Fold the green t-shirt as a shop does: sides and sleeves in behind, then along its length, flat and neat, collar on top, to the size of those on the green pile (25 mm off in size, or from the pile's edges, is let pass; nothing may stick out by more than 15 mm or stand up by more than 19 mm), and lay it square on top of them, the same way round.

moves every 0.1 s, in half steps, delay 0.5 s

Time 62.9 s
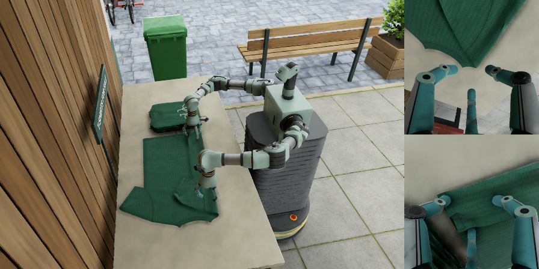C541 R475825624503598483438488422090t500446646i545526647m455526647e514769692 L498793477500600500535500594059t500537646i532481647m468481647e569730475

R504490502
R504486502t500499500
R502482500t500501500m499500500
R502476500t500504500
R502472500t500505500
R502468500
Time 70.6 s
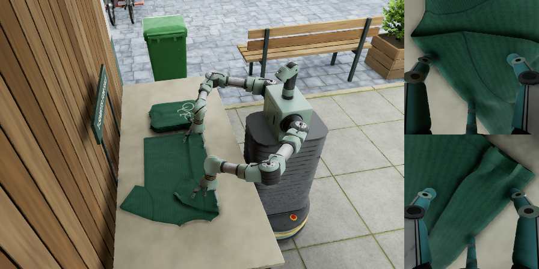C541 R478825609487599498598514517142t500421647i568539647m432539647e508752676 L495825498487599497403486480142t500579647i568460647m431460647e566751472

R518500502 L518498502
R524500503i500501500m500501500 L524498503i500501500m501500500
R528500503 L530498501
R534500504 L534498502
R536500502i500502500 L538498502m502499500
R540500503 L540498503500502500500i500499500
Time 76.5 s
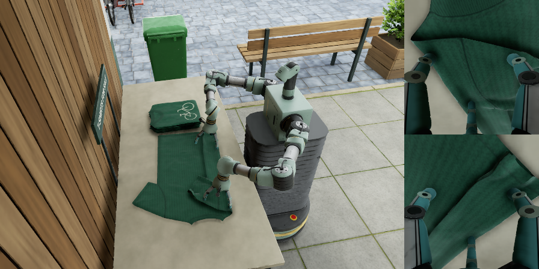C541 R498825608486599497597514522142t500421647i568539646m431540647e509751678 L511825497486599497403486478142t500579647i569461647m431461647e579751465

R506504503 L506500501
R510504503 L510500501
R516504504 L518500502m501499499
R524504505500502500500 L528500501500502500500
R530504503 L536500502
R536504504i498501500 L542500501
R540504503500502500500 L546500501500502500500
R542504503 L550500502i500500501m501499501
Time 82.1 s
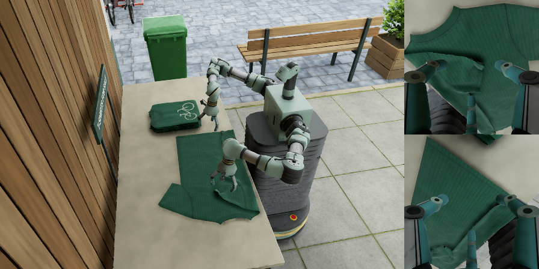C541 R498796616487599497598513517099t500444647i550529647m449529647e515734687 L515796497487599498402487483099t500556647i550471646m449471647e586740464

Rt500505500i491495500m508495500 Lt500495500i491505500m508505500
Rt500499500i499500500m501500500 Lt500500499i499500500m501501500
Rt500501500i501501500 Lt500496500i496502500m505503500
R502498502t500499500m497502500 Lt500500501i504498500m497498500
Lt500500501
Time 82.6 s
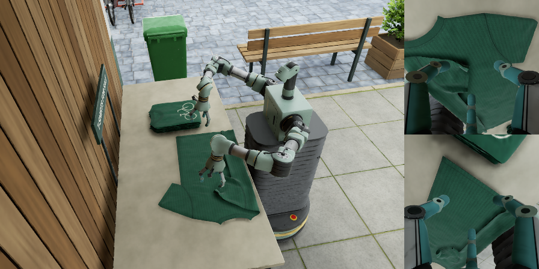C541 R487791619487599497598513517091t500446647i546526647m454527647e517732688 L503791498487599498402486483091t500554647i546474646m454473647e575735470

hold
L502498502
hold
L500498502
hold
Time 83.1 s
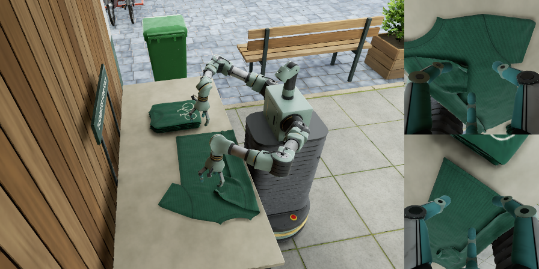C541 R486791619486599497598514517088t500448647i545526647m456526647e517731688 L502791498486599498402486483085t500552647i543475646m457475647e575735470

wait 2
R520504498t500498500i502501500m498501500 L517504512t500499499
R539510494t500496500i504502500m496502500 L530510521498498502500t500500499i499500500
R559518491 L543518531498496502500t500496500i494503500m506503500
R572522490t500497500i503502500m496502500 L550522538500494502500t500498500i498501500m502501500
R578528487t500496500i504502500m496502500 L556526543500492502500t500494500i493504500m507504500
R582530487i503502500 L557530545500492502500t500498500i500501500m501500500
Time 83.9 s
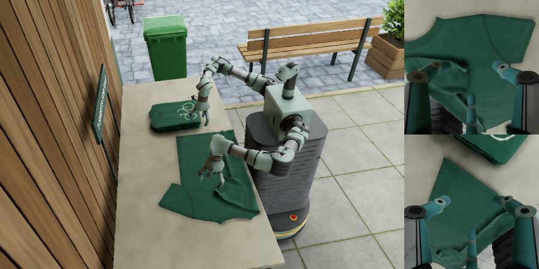C541 R486791619486599497598514517088t500447647i545526647m455526647e517731688 L502791498486599498402486483088t500553647i545474646m455474647e575735470

R584534485t500495500i505503500m495502500 L559532547500490502500i501500500
R586534486t500497500i503502500m497501500 L559536547500490504500t500499500i501500500m499500500
R586538486t500494500i506503500m494503500 L559538547500490504500
R584540485t500498500i502501500m498502500 L557540545500490504500t500499500m500501500e505514494
R578542487t500493500i506504500m494504500 L554540540500490504500t500495499i494503499m506504499
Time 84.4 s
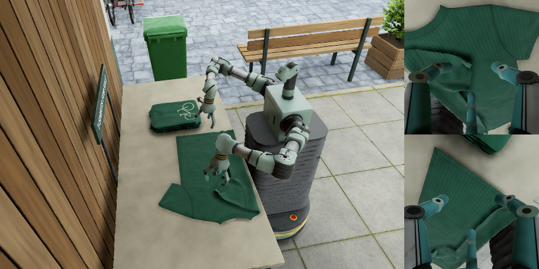C541 R497794617486599498598514517099t500443647i549528647m450529647e516733688 L509795503485599497403485480080t500549647i541476647m458476647e578737468

R570542488t500498500i502502500m498502500 L548542538500490502500t500497500i497501500m503501500
R559542491t500491500i507505500m493504500e485522468 L543544533500488502500t500493499i491505499m509505499
R549544491t500498500i502501500m498501500 L535544528500488502500t500498500i499501500m501500500
R539544494t500491500i508504500m492504500 L526544521500488504500t500496500i495503500m505503500
R528542497t500498500i502501500m497501500 L518542516500490504500t500501501i502499501m498499501
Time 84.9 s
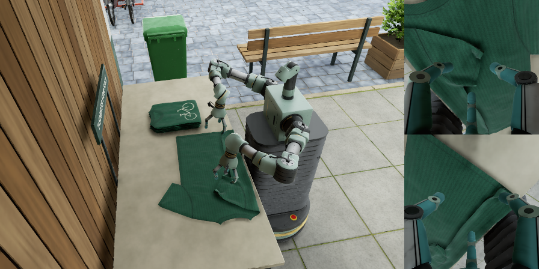C541 R513802614486599498598514517112t500436647i556532647m444532647e514737685 L520802512483598495405482474078t500547647i541477647m459477647e580741466

R516540498t500494500i505503500m495503500 L511540509
R508540501 L507538507500496502500
R504538500 L502538502t500501500
R502536502 L500534502
R500532502 L498532500
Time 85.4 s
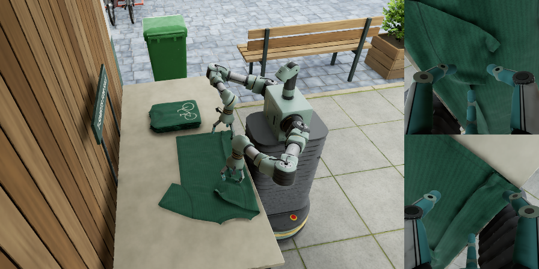C541 R524811612486599498598514517127t500428647i562536647m438536647e511742679 L528811517482598493408480467064t500541646i535480646m465480646e580745465

R498530502 L498528500
R498526502 L496526500
R496522500 L494522499
R492514499 L485514494
R486508498 L477506491
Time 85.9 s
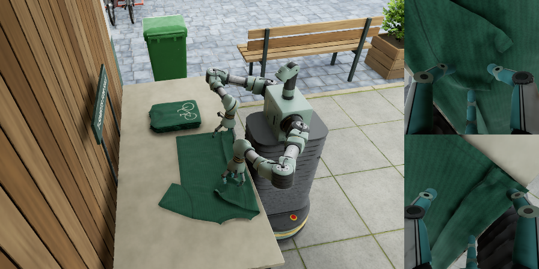C541 R526819611487599497598514517139t500422647i567539647m433539647e509747677 L529819518481598492409479464067t500542647i536479647m464479647e578749465

R482502498 L471500489
R480498500 L469498488
R480498500 L467498488
R480498498 L467498488
R480498498 L467496488
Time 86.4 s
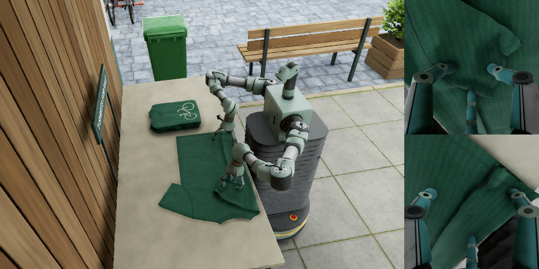C541 R525824611486599497598514517139t500422647i567539647m433539647e509751676 L528825518481598492409479464067t500542647i536479647m464479647e577752465

R482498498 L467496488
R480498498 L467496488e483492510
R480498498 L467498488
R480498498 L467498488
R480498498 L467498486
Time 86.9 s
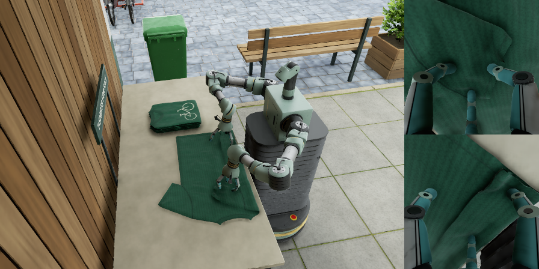C541 R521825610487599498598514517139t500422647i567539647m433539647e509751677 L521825515481598492409479464068t500542647i536479647m464479647e575752466

R480498498 L465496486
R480498498 L465496488
R480498498 L467496488
R482498498 L467498488
R482498498 L467498486
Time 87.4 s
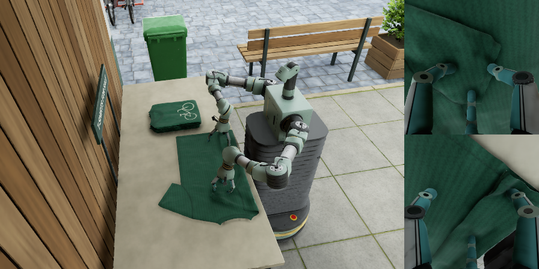C541 R517825610487599497598514517140t500422647i567539647m433539647e509751678 L515825513481598492409479464068t500542647i536479647m464479647e573751467

R480498498 L467498488
R480498498 L467496488
R480498498 L467496488
R480498498 L467496486
R482496498 L469496488
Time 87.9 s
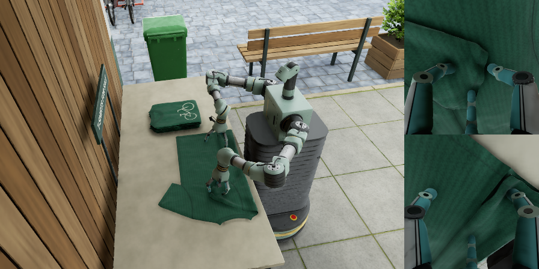C541 R513825609487599498598514517140t500422647i567539647m433539647e509751678 L508825510481598492409479464068t500542647i536479647m464479647e570751469

R486484498 L473484491
R492470499 L479470494
R496452502 L481452494
R498440502 L483440494
R498434502 L481432494
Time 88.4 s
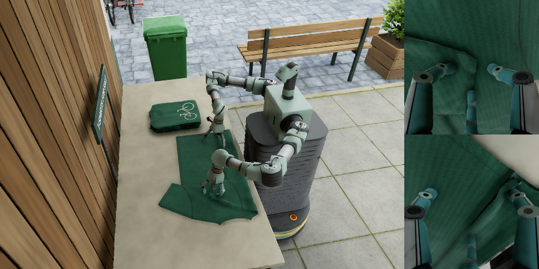C541 R509825608487599497598514517140t500422647i567539647m433539647e509751678 L501825507481598492409479464068t500542647i536479647m464479647e568752470

R498434502 L481430494
R498438502 L481436494
R498446502 L484446496
R500464502 L490462497
R500478500 L496478500
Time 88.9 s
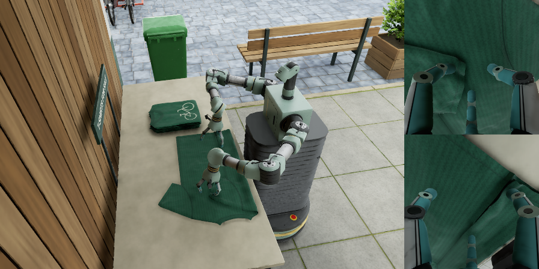C541 R506819608486599497598514517140t500422647i567539647m433539647e510747678 L496820505481598492409479464068t500542647i536479647m464479647e566749472

hold
hold
R502498502
hold
hold
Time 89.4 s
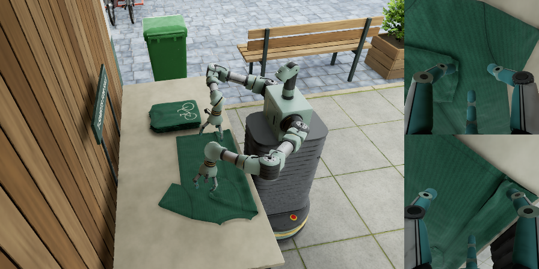C541 R506808608486599497598514517140t500422647i567539647m433539647e511740679 L492808504481598492409479464068t500542647i536479647m464479647e565744474

hold
B500502496
B499509483
B498520466
B498529451
B498535440
B498538435
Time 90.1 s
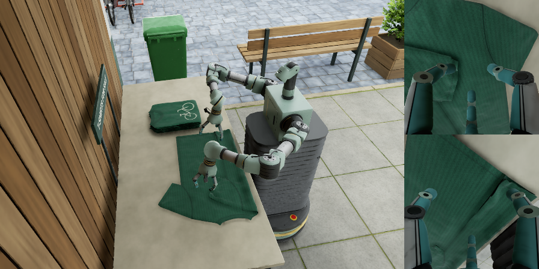C541 R505807608486599497598514517140t500422647i567539647m433539647e511740679 L492807504481598492409479464068t500542647i536479647m464479647e565743474

B498538435
B499534441
B499527453
B499518468
B499508485
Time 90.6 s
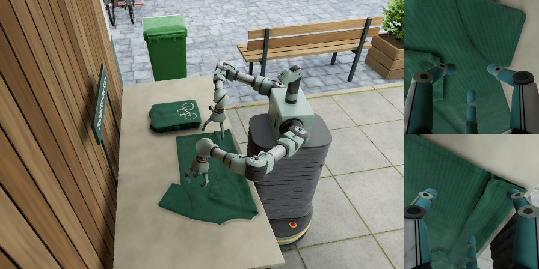C541 R511807613486599500599514501139t500422647i567539647m433539647e525740682 L480807512480598496404479479068t500542647i536479647m464479647e550743471

hold
hold
hold
hold
hold
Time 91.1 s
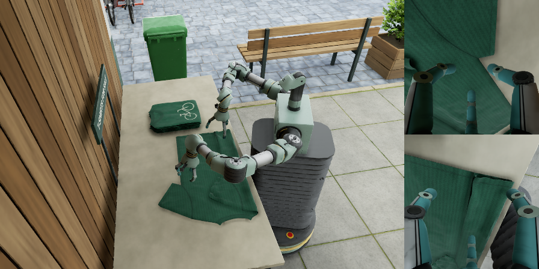C541 R516807616486599502598514484139t500422647i567539647m433539647e545740682 L469808522479598499402479496068t500542647i536479647m464479647e528743471

hold
hold
hold
R477496503500498502500t500502500 L493496489500492500500t500499500i499500500m501500500
R453496505500494502500t500508502i491494503m509495503 L483494474500484500500i499501500m502501500
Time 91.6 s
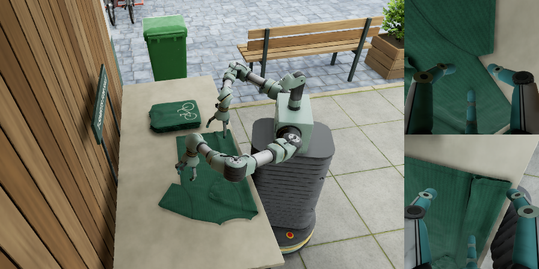C541 R516807617486599502598514484139t500422647i567539647m433539647e545740682 L469807523479598499402479496068t500542647i536479647m464479647e528743471

R435494505500492504500t500503500i498498500m502499500 L474494463500476500500t500495499i494503499m506503499
R429496506500492504500t500503499i498499499m502499499 L470494458500474502500t500498500i498501500m502501500
R427494506499492506500i500500498m499500498 L472494459498474502500t500496500i495503499m505503499
R429494506499492506500t500506499i495497499m504497499 L474494461498474502500t500500501i499500500m500501500
R431494506499492506500t500503500i497498500m503498500 L474494461498472502500i501500500m499500500
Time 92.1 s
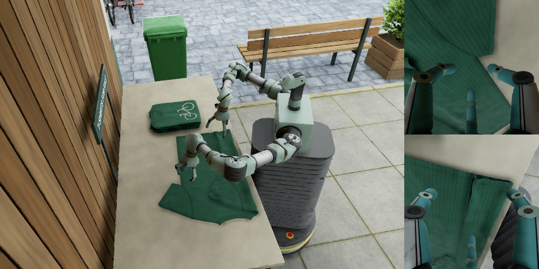C541 R515807617486599502598514484138t500423647i567539647m433539647e545740682 L469807522479598499402479494067t500542647i536479647m464479647e528743470

R433496507502492504500t500507500i496498500m506497500 L474492463500472502500t500500499i501499500m499499500
R435496507502492504500t500502500i496498500m504498500 L474494465500472500500t500499499
R435496505499492506500t500506500m506496500 L474494465500474500500i499500500m501500500
R437496505499492506500t500506500i496498500m503498500 L476494467500474500500t500496500i495503499m505503499
R439496505499490506500i496498500m503498500 L478494467498474502500t500498500i499501500m501501500
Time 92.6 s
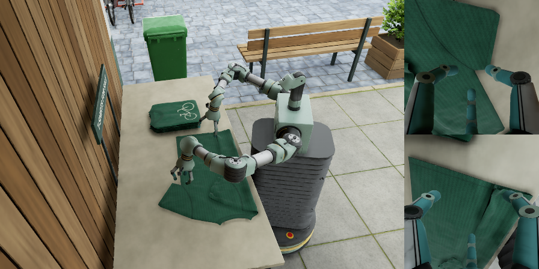C541 R500806618483599501598517490124t500430647i560535647m439535647e544740679 L463807514479598495405479478058t500538647i532482646m468482646e528743470

R441496505499490506500t500506500i496498500m504498500 L477494469498472502500t500496500i495504499m506504499
R443496506499492506500i493496500m507496500 L477496469498472502500t500501501i501500501m499500501
R445496504499492506500t500506500i496497500m504498500 L477496469500472502500t500500501
R447496504502492504500t500507500i496497500m504498500 L479496469500474502500i500499500m499500500
R449496504502492504500i496497500m504498500 L481494472500474502500t500499500i500499500m500499500
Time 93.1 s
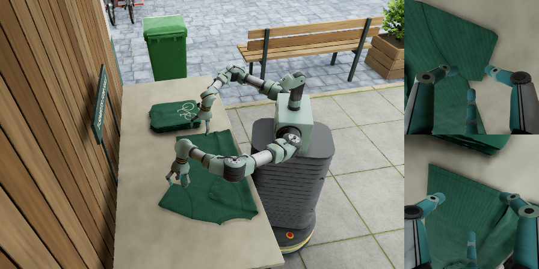C541 R487806618481598500598519495110t500438647i555532647m445531647e541741675 L457806507481598491411479460054t500536646i530482646m470482646e527744471

R451496503499492506500t500506500i496498500m507496500 L481494474498474502500t500498500i499500500m501500500
R451496503499492506500i496498500m504498500 L481494476498472500500
R453496503499492506500i496498500m504498500 L481496476498472500500
R456496501499492506500t500504500i496498500m504498500 L482496478500472502500t500496499i495503499m505503499
R458496501499492506500t500504500i493496500 L482496478500474502500t500499500i500501500m501500500
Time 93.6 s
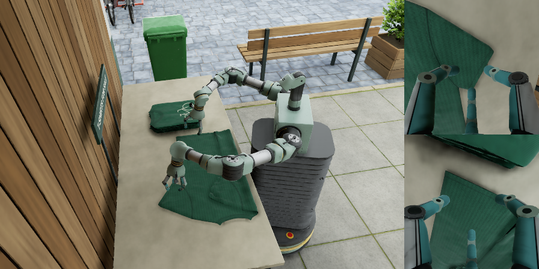C541 R475806619478598499598522501094t500447647i549528647m451528647e538742671 L452806500482597487420478445053t500535647i530483646m470483647e525744474

R460496499500492504500t500505500i496498500m504497500 L484496478500474502500t500496499i496503499m505503499
R462498502500492504500t500505500i496498500m504497500 L484496478500474502500t500499500i500500501m500501500
R464498502502492504500t500505500i496498500m504497500 L484496480498472500500t500496499i495502499m504503499
R466498500501490506500t500505500i492495500m505498500 L486496482498472500500t500501500i501499500m499500500
R468498500499490506500t500505500i496497500m505498500 L486496482498472500500t500501500i500500501
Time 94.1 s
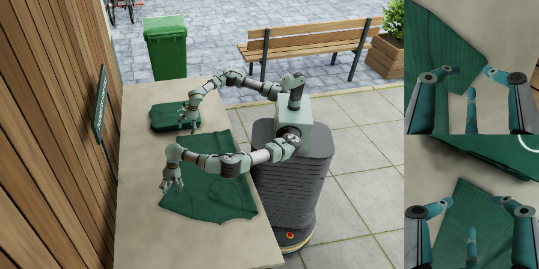C541 R465806619475597497597525506081t500453647i543525647m458524647e536744666 L448806495484597483431477431047t500532647i527484646m473484646e523744477

R470498499499492506500t500505500i495497500m505498500 L488496485500474502500t500501501i501500501m499499501
R472496499499492506500t500505500i495497500m505497500 L488496485500474502500t500496499i495503499m505502499
R472496499500492504500t500505500m505497500 L489496487500474502500t500498501i498501500m501500501
R474500497500494504500t500505500i495497500m505497500 L489500487500480502500t500496499i494504498m505503499
R476504497t500505500i495497500m505497500 L489504487498486502500t500500501i501500501m500500501
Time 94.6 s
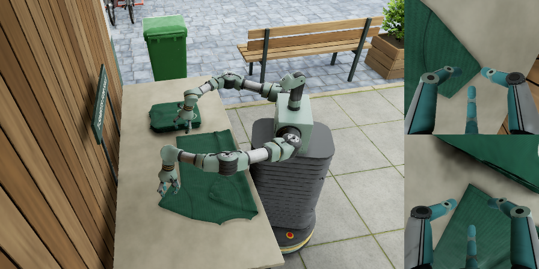C541 R457806619472596496595528512065t500461647i535520647m464521647e533745661 L444806491487597480445477420042t500529646i525485646m475486646e520745482

R478512498500498502500t500501500i497499500 L491512489
R480520498t500507498i490495497m510494497 L491518489i501499500m499500500
R482528498t500502500i497498500m503498500 L493528491500498500500t500499500i500499500
R484534498t500505499i494496498m506496498 L493534491t500498499i498501499m501501499
R484538498t500512496i486492494m514492494 L495536493i499500500m501500500
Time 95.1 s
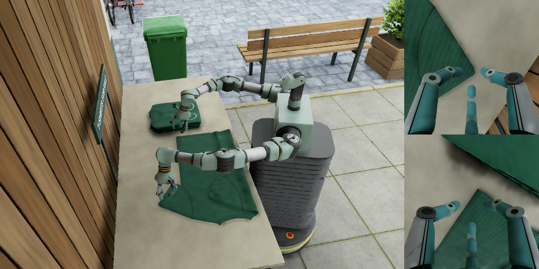C541 R451806618470595494594530517050t500469647i529516647m471517647e532747656 L441806487490597478460476412036t500527646i522487646m477487646e518746487

R486538498t500502499i497498499m504498499 L497536494t500499500
R492528499t500507498i491495497m509495497 L500526498
Rt500493503i508505504m492505504 L502514498
hold
hold
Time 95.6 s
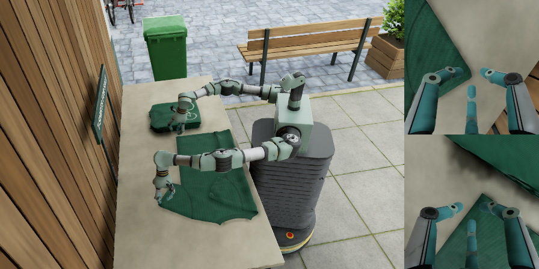C541 R446811618470595494594531518034t500475646i521512645m479512645e530751651 L439811485491597478462476411036t500526646i522487646m477487646e515750491

Rt500498501m496502501
hold
hold
hold
R506496501 L508496503
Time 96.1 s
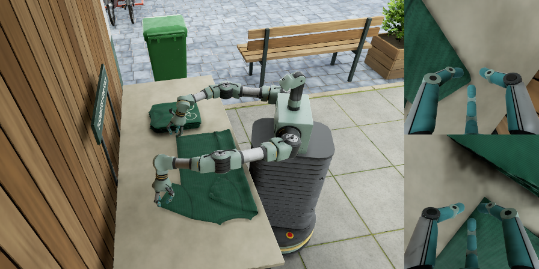C541 R444816617470595494593531518032t500475646i520512646m480512646e529755647 L437816484491597478462476411035t500526647i522487646m478487646e514754493

R508496501 L510494503
hold
hold
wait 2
R504504502 L506504503
R506512503 L506510503
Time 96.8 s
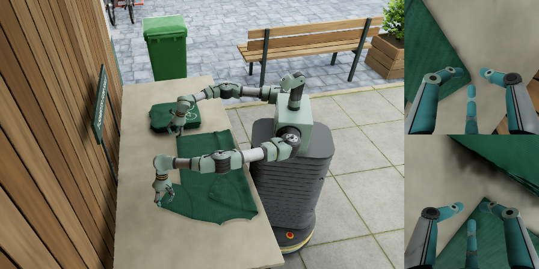C541 R445816617470595494593531518036t500474647i522513646m477513647e529755647 L438816484490597478462476411035t500526647i522487646m478487646e514754493

R506520501 L506520503
R506526501 L506524501
R504530500 L506528501
R504532500 L506530501
R504530500 L506530501
R506530501 L504530500
R506526501 L504526500
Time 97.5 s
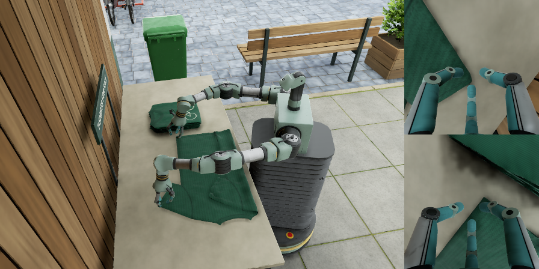C541 R445817617470595494593531518036t500474647i522513646m477513647e529756648 L438817484490597478462476411035t500526647i522487646m478487646e515754492

R504522500 L506522501
R504514500
L506506501
Li501500501
hold
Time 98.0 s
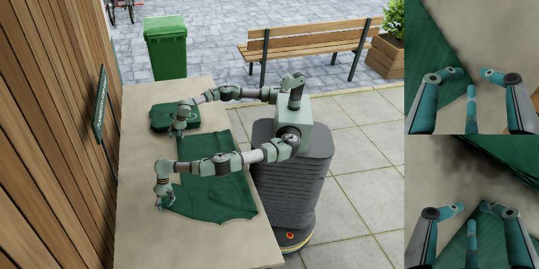C541 R445824617470595494593531518036t500474647i522513646m477513647e528760647 L438824484491597478462476411035t500526647i522487646m478487646e514758492

Ri501501501
Rm500501501 Lm499500501
hold
Rt500501500i500501501 Lt500499500i500500501m500500501
Rt500505499i495498499m504498499 L506500501t500496499i496503499m504502499
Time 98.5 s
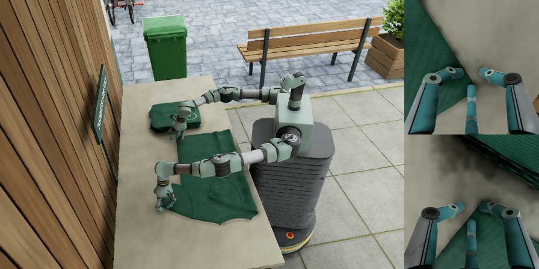C541 R445826617469595494593531518035t500474647i522512646m478512646e528762647 L438826484490597478462476411035t500526647i522487646m478487646e514760493

R506504499t500503500i498499500m502499500 L508500501t500497500i498501500m502501500
R506504497t500506498i492496497m508496497 L510500501t500494498i493504497m508504497
R508502497t500502500i499500501m502500501 Lt500498501i499500501m502500501
R508502497t500504499i496498499m504498499 L510498501t500495498i493503498m507503498
Rt500509497i490495496m510495496 L510498503t500499501i500499502m500500502
R508500497t500501500i498500500m501500500 L512498503t500496499i496502499m504502499
Rt500506498i492497497m508496497 Lt500491497i490505495m510506495
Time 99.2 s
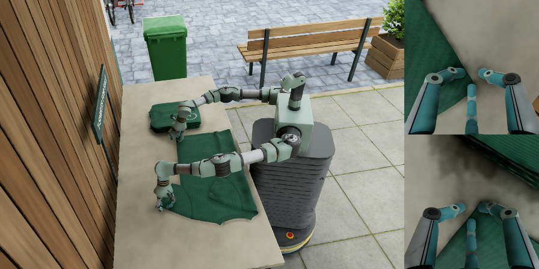C541 R445826617470595494593531518029t500477646i519510646m480511646e528762647 L438827484490597478462476411029t500523646i519489646m480489646e514760493

R508496497t500497503i504503504m496503504 L512498501t500498499i498501499m502501499
R508498497t500502500i498499500m502499500 Lt500495498i493504497m507504497
Rt500498502i504502503m497502503 L512496503t500502501i503498502m498498502
R508500499t500505498i495497498m505498498 L510496503t500495499i495503498m506503498
R508500499t500501501i501501502m499501502 L510496503t500503502i503498502m497498502
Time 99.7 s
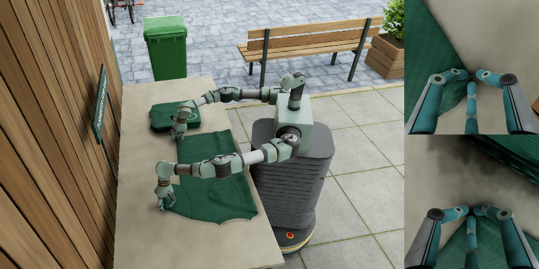C541 R446827616470595494593531518011t500485644i511506643m488506643e528762647 L439827484490597478462476411018t500518646i515492645m485492645e515760490

R508500497t500505498i494498498m505498498 L510498503t500496498i494504497m506504497
Rt500500501i501501502m499501502 L510498501t500501502i502498503m497498503
R508500497t500504498i495498498m504498498 L510498501t500496499i495502498m505503498
Rt500511494i485492491m514492491 L510496501t500487494i484508490m517509489
R508500497t500502501i499501502m500500502 L510496503t500477485i473515477m528515476
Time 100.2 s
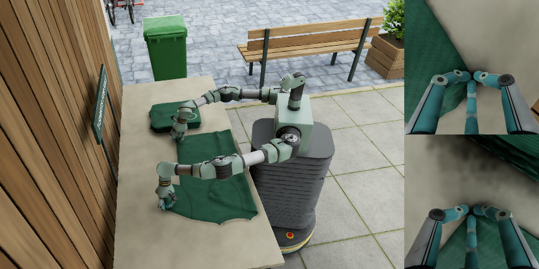C541 R446827615470595494593531518011t500485646i511506645m489506644e529761648 L440827484490597478462476411007t500513644i510494643m491495643e516759488

R506498497t500497503i504504503m496504503 L510496503t500480487i474514479m527514478
R508498497t500505498i490496495m509497496 L510496503
R508500497t500517489i477488483m523489484 L510498503
Rt500524484i470484474m530484475 L508498501i474511480
R506498499i470485475
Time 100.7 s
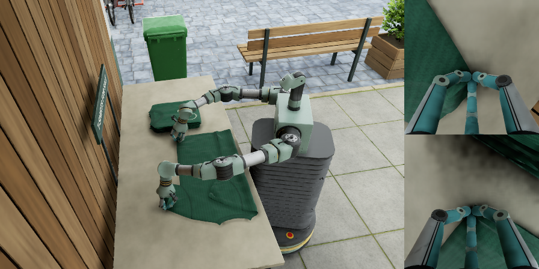C541 R447827615470595494593531518002t500491644i508503644m492503644e529761648 L441827484490597478462476411001t500509644i509497643m492497644e517759487

Rt500522485m528486476
hold
hold
hold
hold
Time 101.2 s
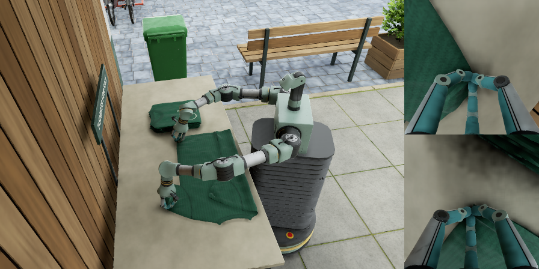C541 R448827614470595494593531518000t500492644i508502644m492502644e529761649 L442827484490597478462476411000t500506642i508500642m493499643e517759485

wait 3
R506494503 L510486503
R509488505 L517474506500500502500
R513484506 L525464509500500504500
R515480508m528487477 L529460509
R515480508 L531460510499502506500
R515480508 L531462510
R515482508 L531464510499500506500
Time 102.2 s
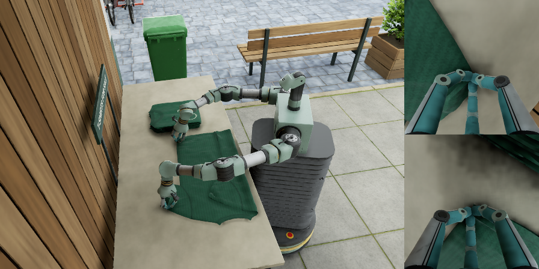C541 R448827614470595494593531518000t500492644i508502644m493502644e529761649 L443827484490597478462476411000t500506642i508500642m493499643e517758485

R517482506500500502500 L531464510499500506500
R517482508 L533464508
R519482508 L535464508499500506500
R519484506500500502500 L535466508499500506500
R519486506 L535468508499500506500
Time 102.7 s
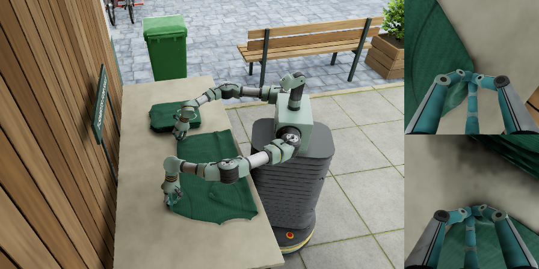C541 R450824615470595494593531518000t500492644i508502644m493501644e530759653 L448820486487597478462474411000t500506642i508500642m493499643e522753477

R513488506 L525476507
hold
R506496503
L506496503
hold
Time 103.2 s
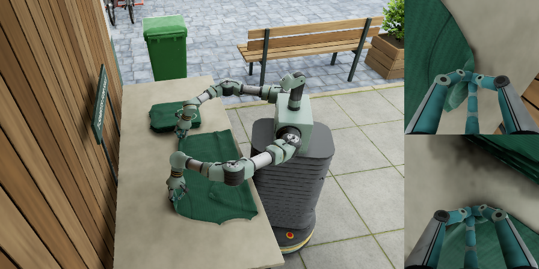C541 R453821616469595494593532517000t500492644i508502644m493501644e531756657 L454814487483596477463472411000t500506642i508500642m493499643e527749470

hold
hold
hold
hold
R508492503500500502500 L516482504500502504500
